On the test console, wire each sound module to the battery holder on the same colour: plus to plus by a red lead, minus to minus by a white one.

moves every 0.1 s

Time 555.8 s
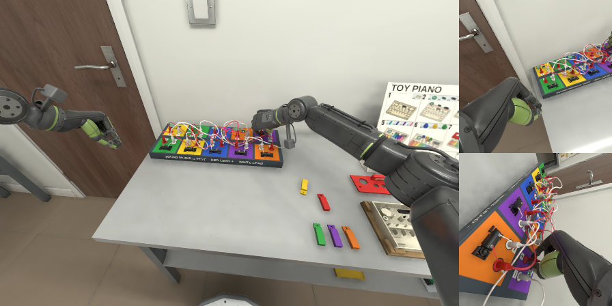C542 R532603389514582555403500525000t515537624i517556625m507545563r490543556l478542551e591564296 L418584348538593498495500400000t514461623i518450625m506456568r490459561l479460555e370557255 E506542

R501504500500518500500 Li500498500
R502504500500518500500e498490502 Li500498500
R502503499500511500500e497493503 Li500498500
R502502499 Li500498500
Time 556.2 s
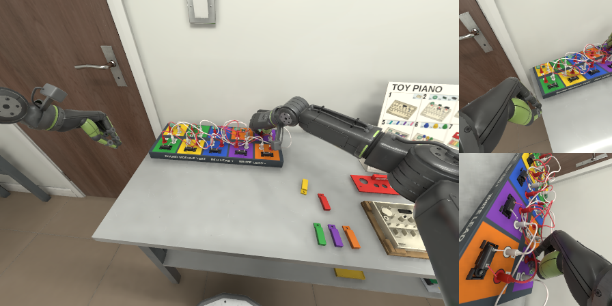C542 R532603389524583551410499543000t515537624i517556625m507545563r490543556l478542551e591561297 L418584348538593498495500400000t514461623i519450625m506456568r490459561l479460555e370557255 E506542

Li500498500
L501499499i500498500
Rt504525489i505473487 Li500498500
R503502499500495499500t504526488i505472486 Li500498500
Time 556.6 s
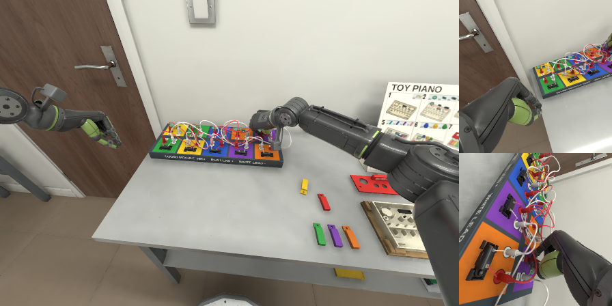C542 R532603389523582552409499542000t515537624i516556625m507545563r490543556l478542551e590561297 L418584348538593498495500400000t514461623i519450625m506456568r490459561l479460555e370557255 E506542

R503503499499489499500t504527488 Li500498500
R504504499499486500500 Li500498500
R504505499499484500500 Li500498500
R505505499499483499500 Li500498500
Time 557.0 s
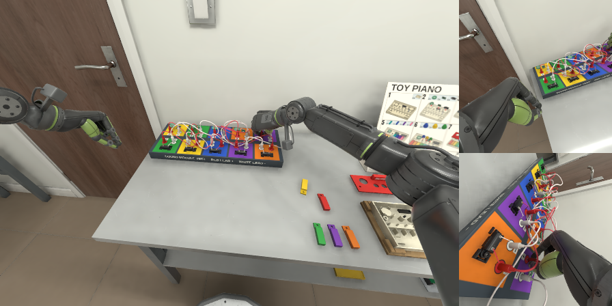C542 R532604390512582555403499523000t515537624i516556625m507545563r490543556l478542551e591563297 L418584348538593498495500400000t514461623i519450625m506456568r490459561l479460555e370557255 E506542

R505506499499485499500 Li500498500
R504506499499490500500 Li500498500
Li500498500
Li500498500
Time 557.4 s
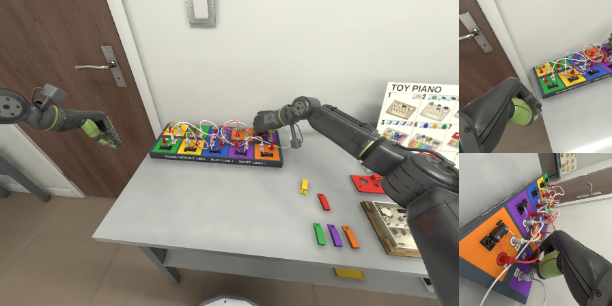C542 R532604390505582556401499511000t515537624i516556625m507545563r490543556l478542551e590566297 L418584348538593498495500400000t514461623i519450625m506456568r490459561l479460555e370557255 E506542

hold
R503506500499499499500t505528487i506470484
R505508500499493499500t506530486i507469483
R506511500499487499500i507468483
R507513499499484499500t506530485 Lt501496499
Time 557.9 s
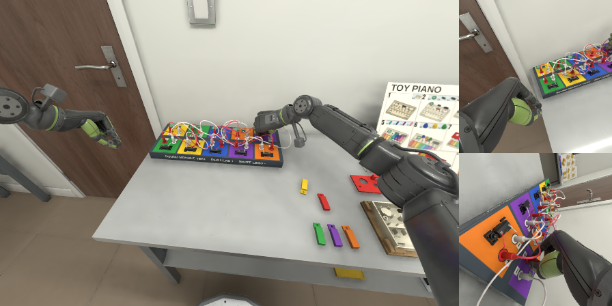C542 R533604390500582557400499502000t515537624i516556625m507545563r490543556l478542551e589567298 L418584348538593498495500400000t514461623i519450625m506456568r490459561l479460555e370557256 E506542

R507515499499484499500
R506512500499490500500
hold
R505510500499499499500
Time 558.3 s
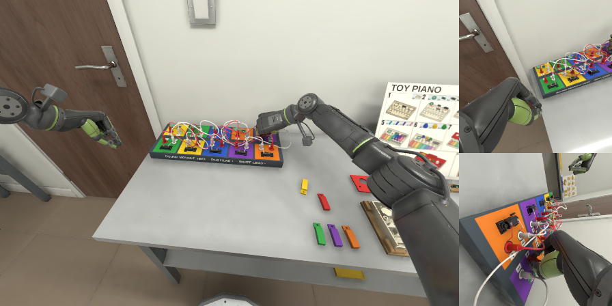C542 R533605390491582557401499487000t515538623i516557626m507545563r490543556l478542551e585569299 L418584348538593498495500400000t514461623i519450625m506456568r490459561l479460555e370557256 E506542

Rt506528487i507467482
hold
Rt504521491i505474488
R504508500t501508498i501491497 Li500498500
R502504500t500499500i500501500 Li500498500
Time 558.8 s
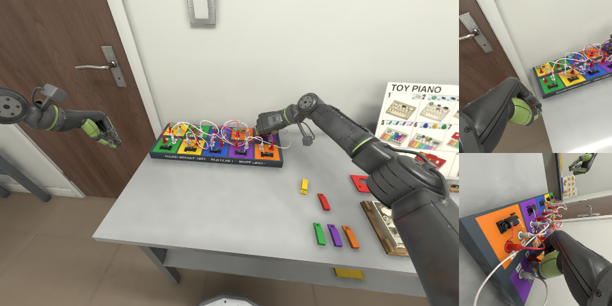C542 R533605390491582557401499486000t514538623i516558626m507545563r490543556l478542551e585569299 L418584348538593498495500400000t514461623i519450625m506456568r490459561l479460555e370557256 E506542

R501501499t501497500i500503500 Li500498500
R500495497t501495500i500504500 Li500498500
R501483491t500492500i499506499m500498503r500498503l501498502e510491498 Li500498500
R503471485m500499503r500499503l500499503e518485495 Li500498500
